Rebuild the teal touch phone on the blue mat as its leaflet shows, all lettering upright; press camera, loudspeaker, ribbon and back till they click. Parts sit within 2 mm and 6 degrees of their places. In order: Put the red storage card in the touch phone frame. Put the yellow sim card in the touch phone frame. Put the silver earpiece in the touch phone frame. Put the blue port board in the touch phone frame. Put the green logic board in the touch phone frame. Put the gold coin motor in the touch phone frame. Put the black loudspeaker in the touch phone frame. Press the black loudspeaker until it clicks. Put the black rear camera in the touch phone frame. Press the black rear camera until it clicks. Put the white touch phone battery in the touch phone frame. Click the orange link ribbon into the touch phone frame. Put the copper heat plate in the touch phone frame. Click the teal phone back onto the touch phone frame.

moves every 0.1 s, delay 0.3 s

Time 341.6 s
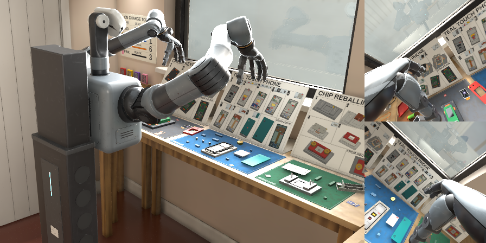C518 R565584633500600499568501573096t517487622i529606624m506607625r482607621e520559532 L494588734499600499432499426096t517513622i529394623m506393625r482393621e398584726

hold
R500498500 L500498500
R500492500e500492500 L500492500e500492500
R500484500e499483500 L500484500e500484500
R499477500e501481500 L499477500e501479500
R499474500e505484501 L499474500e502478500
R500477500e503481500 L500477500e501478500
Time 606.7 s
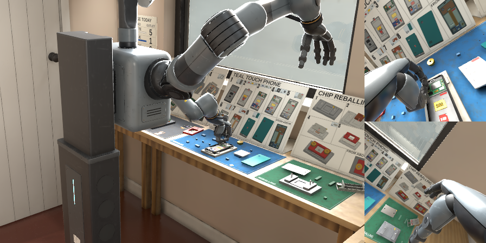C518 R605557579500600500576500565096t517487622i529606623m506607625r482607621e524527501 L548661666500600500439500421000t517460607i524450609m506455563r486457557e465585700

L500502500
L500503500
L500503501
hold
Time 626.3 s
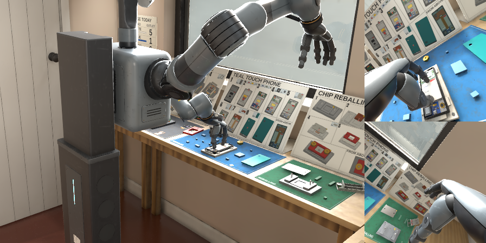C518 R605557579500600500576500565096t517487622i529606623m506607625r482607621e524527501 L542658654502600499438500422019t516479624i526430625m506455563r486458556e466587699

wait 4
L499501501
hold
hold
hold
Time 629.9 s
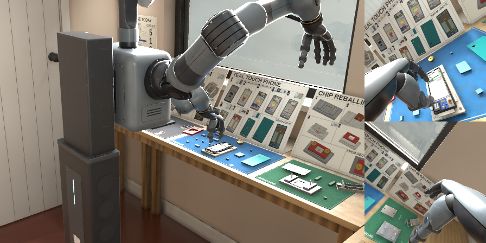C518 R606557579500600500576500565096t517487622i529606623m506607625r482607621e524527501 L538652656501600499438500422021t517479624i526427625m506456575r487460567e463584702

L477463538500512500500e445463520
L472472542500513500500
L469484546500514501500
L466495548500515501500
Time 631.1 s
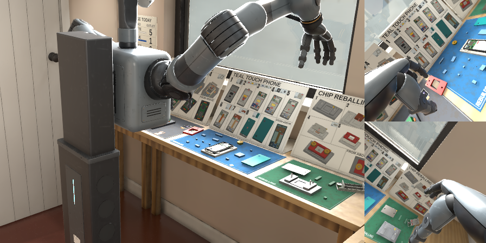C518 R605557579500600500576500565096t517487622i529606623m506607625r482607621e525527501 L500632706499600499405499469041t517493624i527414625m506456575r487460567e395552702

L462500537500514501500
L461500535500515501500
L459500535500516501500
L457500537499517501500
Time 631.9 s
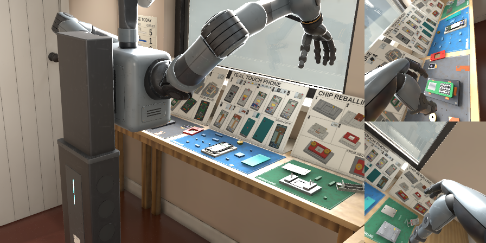C518 R605557579500600500576500565096t517487622i529606623m506607625r482607621e524527501 L463631738500600501401500512041t517493624i527414625m506456575r487460567e382544690

L456511535500518501500
L460525531499517501500e532514525
L465536527499515502500
L473539525500512502500
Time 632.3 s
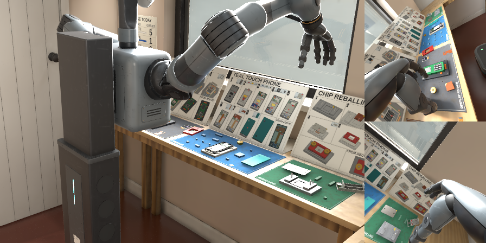C518 R605557579500600500576500565096t517487622i529606623m506607625r482607621e524527501 L443631754501600501408500539041t517493624i527414625m506456575r487460567e386547694

L478538517500509501500e528534518
L486527510500507501500e516531510
L491516505
L496507502501501500500
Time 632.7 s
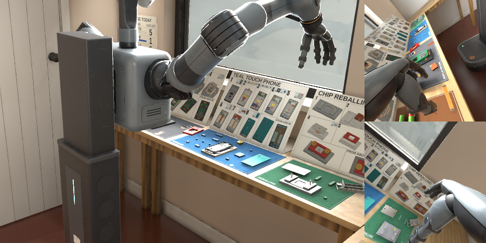C518 R605557579500600500576500565096t517487622i529606623m506607625r482607621e524527501 L429646765500600500417500556041t517493624i527414625m506456575r487460567e401555705

L500501500501500500500
hold
hold
L500504497
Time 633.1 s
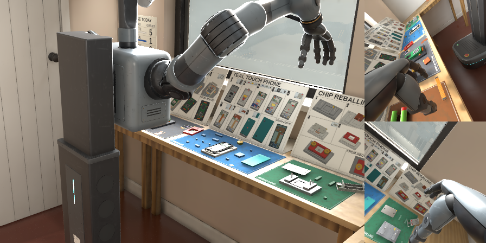C518 R605557579500600500576500565096t517487622i529606623m506607625r482607621e524527501 L426652767500600500420500560041t517493624i527414625m506456575r487460567e405565708

L500510492500499500500e491501498
L499516489e488503495
L499518489500499500500e489506496
L500515492
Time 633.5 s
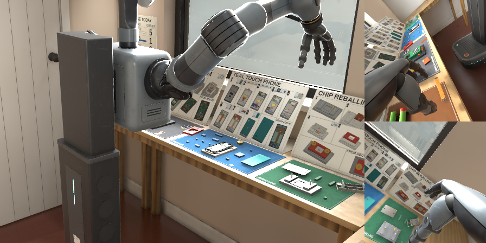C518 R605557579500600500576500565096t517487622i529606623m506607625r482607621e524527501 L426654766499600500420499560041t517493624i527414625m506456575r487460567e405564708

L500510497500499500500
L501505499
hold
hold
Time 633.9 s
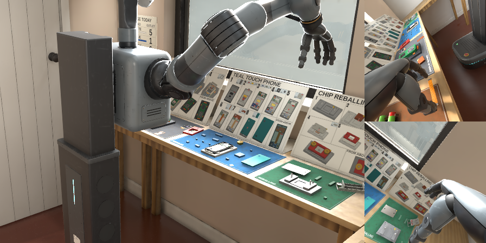C518 R605557579500600500576500565096t517487622i529606623m506607625r482607621e524527501 L426660762499600500419499559041t517493624i527414625m506456575r487460567e401566707

hold
L500501500
hold
L500502500
Re499500500 Le497505499
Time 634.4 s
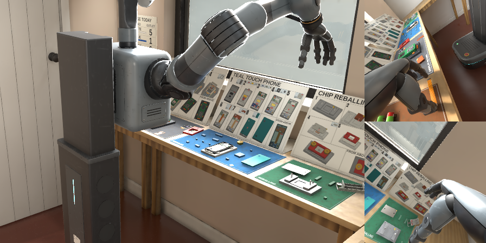C518 R605557579500600500576500565096t517487622i529606623m506607625r482607621e524527501 L426661762499600500419499558041t517493624i527414625m506456575r487460567e401567707

L499501500
L499501500
L500502500
Le499505499
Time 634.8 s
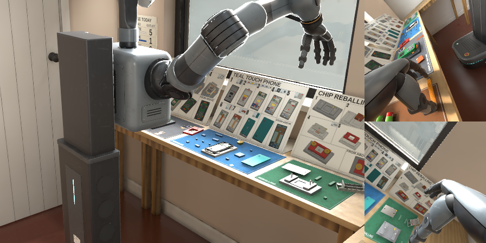C518 R605557579500600500576500565096t517487622i529606623m506607625r482607621e524527501 L426662762499600500419499558041t517493624i527414625m506456575r487460567e401568707

L500500500
hold
hold
hold
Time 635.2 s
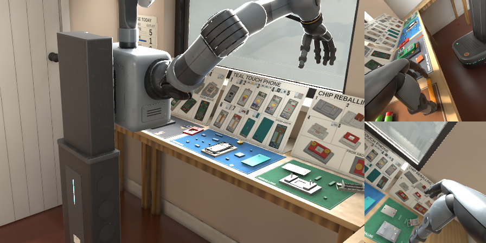C518 R605557579500600500576500565096t517487622i529606623m506607625r482607621e524527501 L426662762499600500419499558041t517493624i527414625m506456575r487460567e400569706

hold
Lt501500500
Lt501498500i500501500
Lt501494500i500504500r500500499
L501501499501500501500t501485499i499513499m500500497r500500497
L501501499501500502500t501478498i498521497
L500501500501500501500t501483498i499517497m500500497r500500497
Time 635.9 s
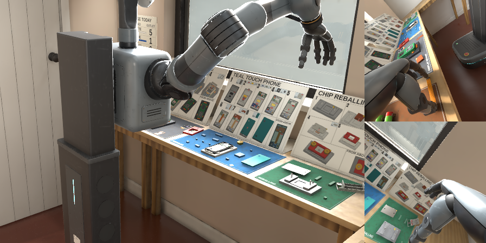C518 R605557579500600500576500565096t517487622i529606623m506607625r482607621e524527501 L426662762499600500419499558041t517493623i527415625m506456575r487460567e400569706

Lt500489499i499511499m500500497r500500497
Lt501493499i500506499m500500497r500500497
Lt501495500i500504500m500500497r500500497
Lt501497500i500502500m500500497r500500497
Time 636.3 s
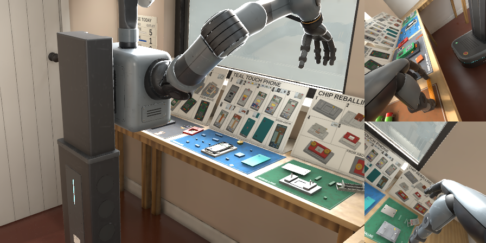C518 R605557579500600500576500565096t517487622i529606623m506607625r482607621e524527501 L426662762498600502419497558032t516486624i527420625m506456572r487460563e399568706

Lt501498500m500500497r500499498
L500502500
Li500503500r500499500
Lt500497500
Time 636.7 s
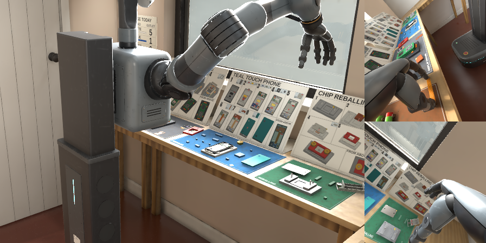C518 R605557579500600500576500565096t517487622i529606623m506607625r482607621e524527501 L426662762498600502419497558032t517486624i527419625m506456568r487459559e399568706

Lm500500501
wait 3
L500500500
L500497499500500499500
L500494499
L499491500
L500488500
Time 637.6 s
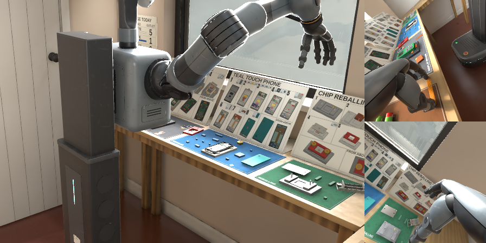C518 R605557579500600500576500565096t517487622i529606623m506607625r482607621e524527501 L426662762498600502419497558032t516486624i527420625m506456567r487458559e399568706

L500486500
L500487500
L500489500
hold
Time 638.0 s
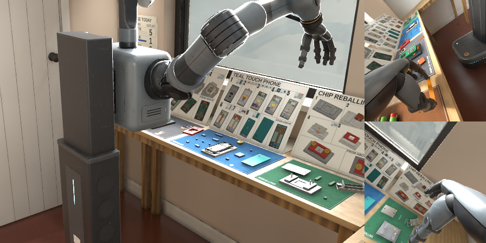C518 R605557579500600500576500565096t517487622i529606623m506607625r482607621e524527501 L426658762499600502419498558032t516486624i527420625m506456567r487458559e398565705

L500498500
hold
hold
L504491496499498500500
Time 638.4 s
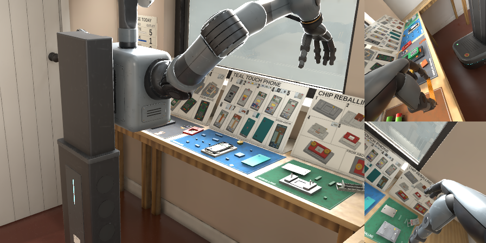C518 R605557579500600500576500565096t517487622i529606623m506607625r482607621e524527501 L426654762499600502419498558032t516486624i527420625m506456567r487458559e396563704

L511479492499495500500
L519466486500492500500
L526458480500490500500
L533459474500487500500
L539467471499485500500
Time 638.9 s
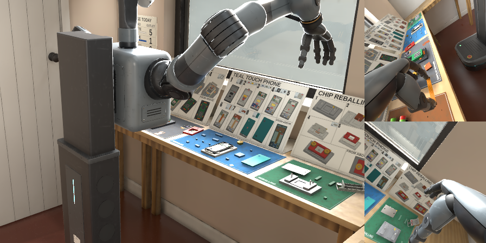C518 R605557579500600500576500565096t517487622i529606623m506607625r482607621e524527501 L429648760498600501416498554032t516486624i527420625m506456567r487458559e394559703

L543482468499484500500
L547494466499483499500
L548499464499482499500
L548499463499482499500
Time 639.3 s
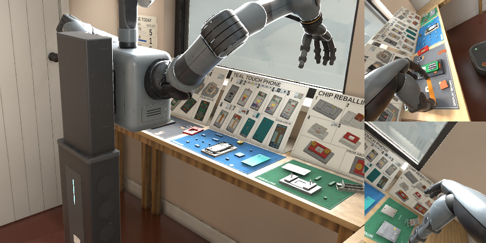C518 R605557579500600500576500565096t517487622i529606623m506607625r482607621e524527501 L445632749497600501407497536032t516486624i527420625m506456567r487458559e386547694

L547500463500483499500
L546500463500483500500
L544500464499484499500
L542500465500485499500
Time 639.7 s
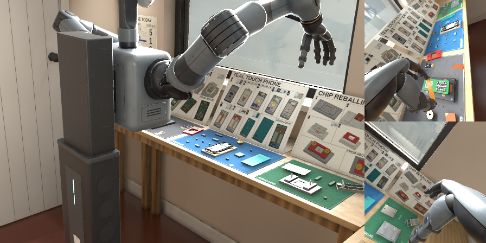C518 R605557579500600500576500565096t517487622i529606623m506607625r482607621e524527501 L466632734498600499401498510032t516486624i527420625m506456567r487458559e383542690

L540501465500486499500
L541500463500486498500
L542500462500485499500e516526521
L543500460500484499500e526534525
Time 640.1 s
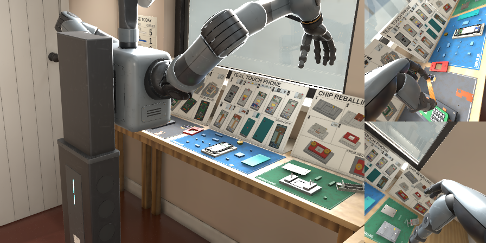C518 R605557579500600500576500565096t517487622i529606623m506607625r482607621e524527501 L485632719497600498401497487032t516486624i527420625m506456567r487458559e385544692

L544499459500484499500
L541500458499484499500
L541499456500485499500
L539499455500485499500t501494499i500506499
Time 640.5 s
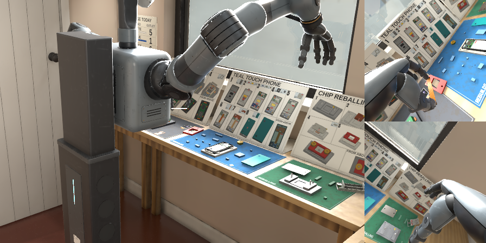C518 R605557579500600500576500565096t517487622i529606623m506607625r482607621e524527501 L503632702498600498406498466032t516486624i527420625m506456567r487458559e392555701

L538501453500484499500t501495499i500505499e569543506
L535504454500485500500t500499500i500501500m500500508r500501508e571535498
L522504470500491500500t500498501i500503501
Lt500498501i500503501r500501506
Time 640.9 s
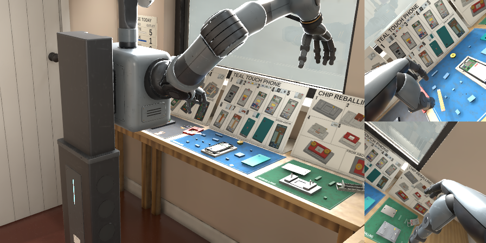C518 R605557579500600500576500565096t517487622i529606623m506607625r482607621e524527501 L521631683500600497416498445025t517482623i526424624m506456567r487458559e414576710

Lt500496500i500504500
Lt499495500i499506500
Lt499495500
Lt500496500i500505500
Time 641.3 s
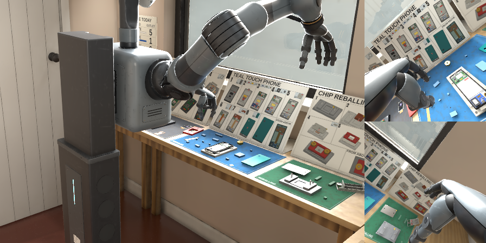C518 R606558578500600500576500565096t517487622i529606623m506607625r482607621e524527501 L529633673501600497423499436021t517479624i526428625m506456575r487460567e434586710

Lt500496500i499506500
Lt500496500i499506500
Lt500496500i499506500
Lt500495500i499506500
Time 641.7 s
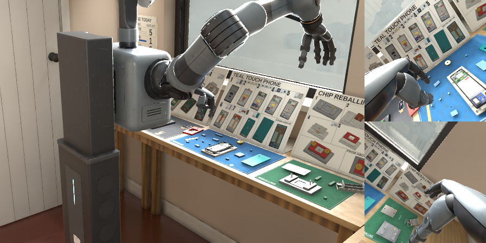C518 R606558579500600500576500565096t517487622i529606623m506607625r482607621e524527501 L529633674501600497423499436012t517474624i525434625m506456575r487460567e433586710

Lt500495500i499506500
Lt500495500i499506500
Lt500495500i499507500
Lt500495500
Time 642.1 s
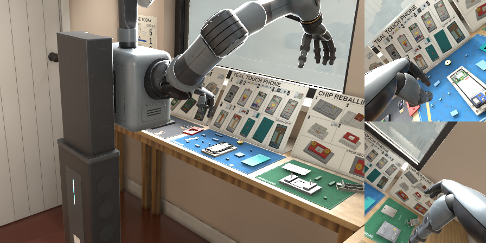C518 R605557579500600500576500565096t517487622i529606623m506607625r482607621e524527501 L529633674501600497423499436003t517468624i524442625m506456575r487460567e433586710

L496500502t500495500
L487500507t500495500
L483500509t501497499i500504499m500500499r500500499
L486500506t501494498i500507498m500500497r500500497
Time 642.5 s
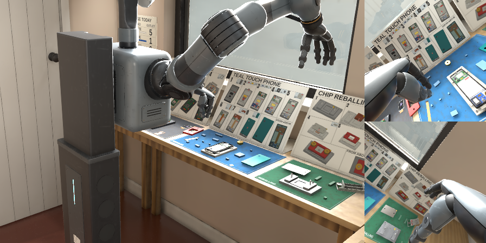C518 R605557579500600500576500565096t517487622i529606623m506607625r482607621e524527501 L529633674501600497423499436000t517463624i524449625m506456575r487460567e433586710

L492500504t501496498i500505498
Lm500500497r500500497
Lm500500497
Lr500499498
